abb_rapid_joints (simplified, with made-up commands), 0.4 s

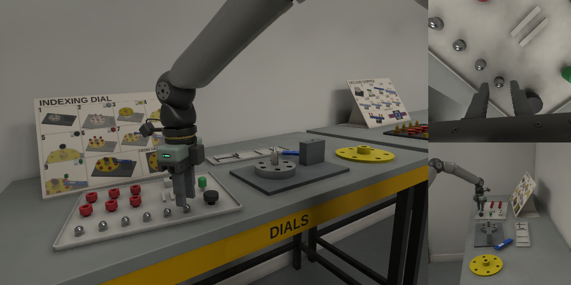R joints 36 44 -19 82 16 56 -11, 443 -447 40, 0 0 -100, -74 -67 0, 31. Torso joints 498. Camera 587 10 260, -42 -88 -22, -89 44 -6
MoveAbsJ [35.7,44.4,-19.2,82.4,16.3,55.9,-11.1], v10, fine, tool0;
g_MoveTo 31.0;
Set_torso [498.1];

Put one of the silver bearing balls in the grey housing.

MoveAbsJ [35.9,45.9,-18.8,83.1,16.7,53.8,-11.3], v50, fine, tool0;
